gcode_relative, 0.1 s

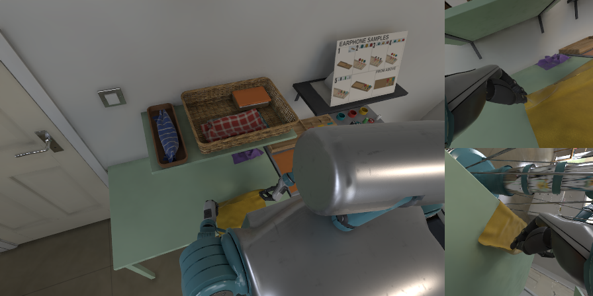R 326 -137 95, 52 46 -72, -79 57 -21, 0, tips 10 50 121, 20 40 122, 3 54 127. L 326 108 95, 31 -41 -86, -94 0 -34, 0, tips 15 -42 126, 22 -49 125, 6 -47 125. Base. Camera -12 260 1095, 53 -24 -81, -33 -94 6

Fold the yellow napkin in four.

T1 G91 G1 X-3.8 Y-0.1 Z-3.5
T2 G91 G1 X-5.9 Y-0.2 Z-3.3 A-0.1 B-1.1 C0.0 S0.0
